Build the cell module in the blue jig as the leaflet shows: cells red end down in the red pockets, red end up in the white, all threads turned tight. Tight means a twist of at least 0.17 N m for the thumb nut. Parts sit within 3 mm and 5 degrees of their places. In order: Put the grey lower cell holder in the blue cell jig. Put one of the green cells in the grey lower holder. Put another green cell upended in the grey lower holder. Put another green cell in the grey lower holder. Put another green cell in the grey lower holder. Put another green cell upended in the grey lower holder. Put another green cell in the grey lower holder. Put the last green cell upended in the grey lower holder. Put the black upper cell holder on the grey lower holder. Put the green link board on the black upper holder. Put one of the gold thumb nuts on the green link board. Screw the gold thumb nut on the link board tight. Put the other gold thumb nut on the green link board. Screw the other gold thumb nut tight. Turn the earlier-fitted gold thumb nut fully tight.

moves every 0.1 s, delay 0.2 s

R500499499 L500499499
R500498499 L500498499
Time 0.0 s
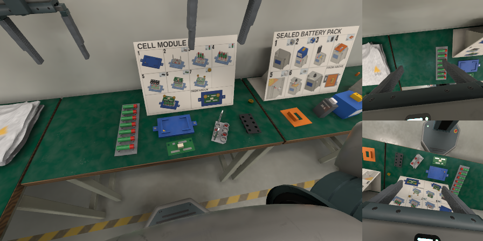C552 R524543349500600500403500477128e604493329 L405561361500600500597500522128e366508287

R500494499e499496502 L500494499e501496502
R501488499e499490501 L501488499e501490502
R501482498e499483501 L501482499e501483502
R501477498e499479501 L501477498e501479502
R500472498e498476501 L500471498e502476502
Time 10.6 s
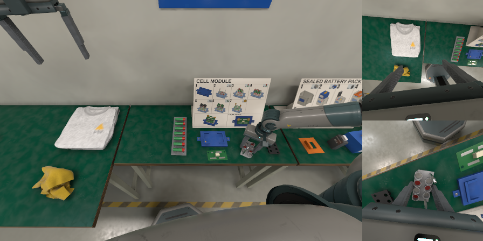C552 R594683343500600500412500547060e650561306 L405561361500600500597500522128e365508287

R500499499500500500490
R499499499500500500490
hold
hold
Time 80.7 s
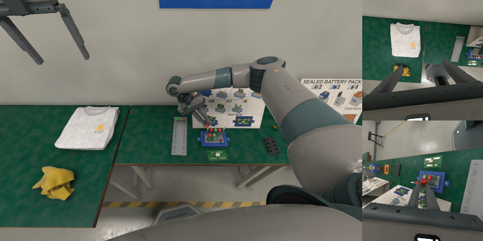C553 R536649360560575473423563505017e572570355 L405561361500600500597500522128e366508286

R513486482486546516500
R512488484489545519500
R510492487494545521500
R509497491499545521500
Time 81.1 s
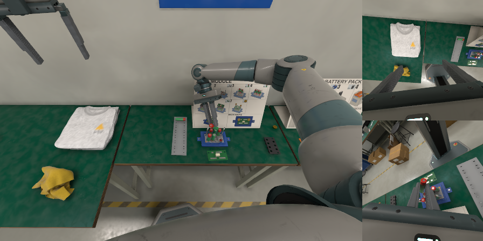C553 R541644353521572434425555537017e591567351 L405561360500600500597500522128e366508286

R508502494504546521500e585503443
R508506497509546520500
R508510500512546519500
R509512502515546517500
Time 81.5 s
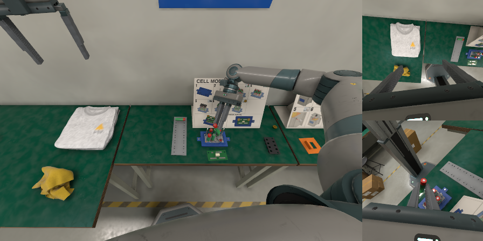C553 R544643350466570438445538574017e620570336 L405561360500600500597500522128e365508286

R510513504516545516500
R511513505517543514500
R512513505516539513500
R511511504514532510500
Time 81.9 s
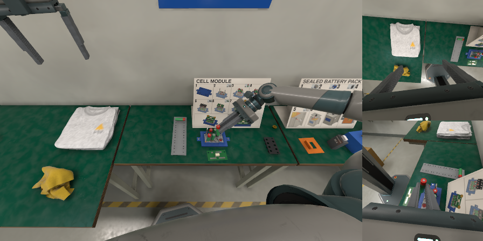C552 R547648351428566481488515598017e646569309 L405561361500600500597500522128e365508286

R509508503510523506500
R505504502
hold
R500500500501501500500
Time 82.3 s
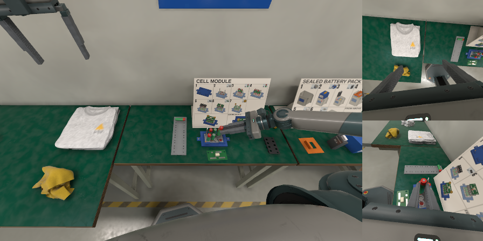C552 R551652353420558519523501597017e656566292 L405561361500600500597500522128e365508287

hold
hold
R500499498
hold
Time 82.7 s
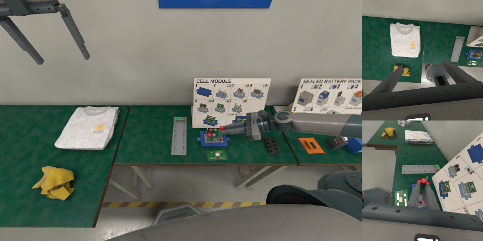C552 R551652354421557521525500597017e656566291 L405561361500600500597500522128e365508287

R499504498
R499514499
R498526499
R499534500
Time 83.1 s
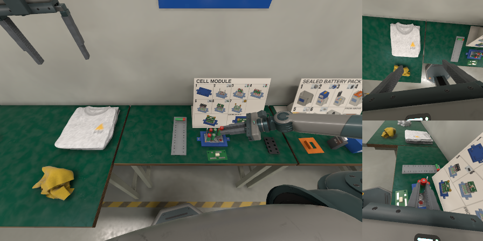C552 R551653354421557521525500597017e656566291 L405561361500600500597500522128e365508287

R499534499
R500528499
R500520499
R500514499
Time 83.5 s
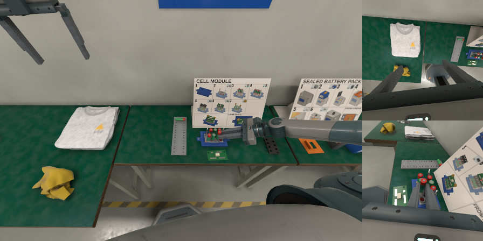C552 R551665354420557521525500597017e654573293 L405561361500600500597500522128e365508287

R500510499500500499500
Re498507500
hold
hold
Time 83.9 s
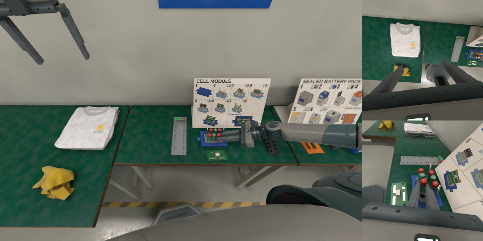C552 R551670354421557521525500597017e653577294 L405561361500600500597500522128e365508287

hold
hold
R500500498500500500510
R500500498500500500508
hold
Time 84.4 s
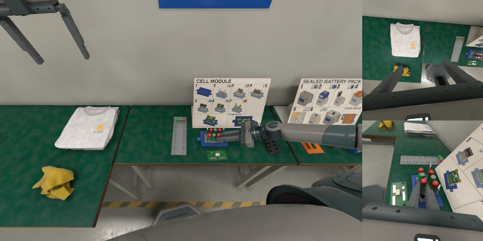C552 R551670354421557521525500597017e653578293 L405561361500600500597500522128e365508287

hold
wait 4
R499498500
hold
hold
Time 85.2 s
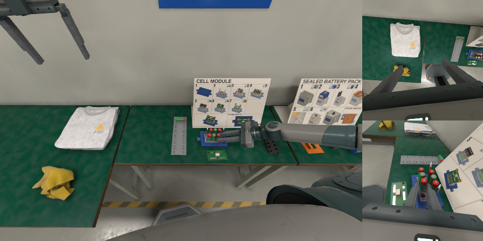C552 R551670354421557521525500597025e653578293 L405561361500600500597500522128e365508287

R499499499
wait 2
R507489497
R514476494500500499500
R519459491499500496500
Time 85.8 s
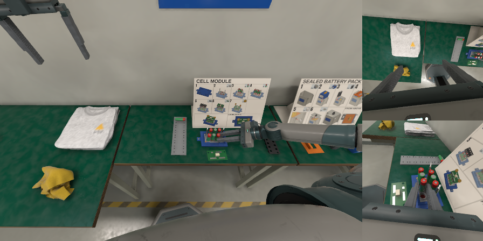C552 R551670354421557521525500597025e653578293 L405561361500600500597500522128e365508287

R516449489499499492500
R505454491498498490500
R493467494498498489500
R485477497498498489500
